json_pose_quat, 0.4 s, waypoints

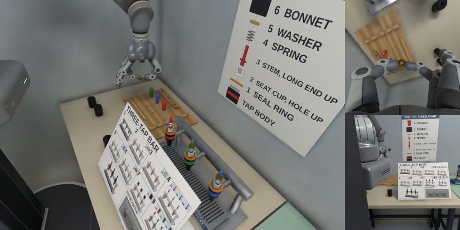R 563 204 237, 0 1 -100, -99 14 0, 14, tips 0 -21 158, 30 101 174, 0 16 160, -30 105 172. Camera 473 -584 703, 22 73 -65, 97 -24 6
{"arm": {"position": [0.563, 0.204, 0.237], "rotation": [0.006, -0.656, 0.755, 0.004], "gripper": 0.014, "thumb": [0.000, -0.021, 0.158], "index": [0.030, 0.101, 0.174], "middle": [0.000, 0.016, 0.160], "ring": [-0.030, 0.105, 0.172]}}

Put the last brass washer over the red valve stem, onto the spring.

{"arm": {"position": [0.572, 0.066, 0.281], "rotation": [-0.001, -0.477, 0.879, 0.003], "gripper": 0.000, "thumb": [0.000, -0.019, 0.157], "middle": [0.000, 0.011, 0.158]}}
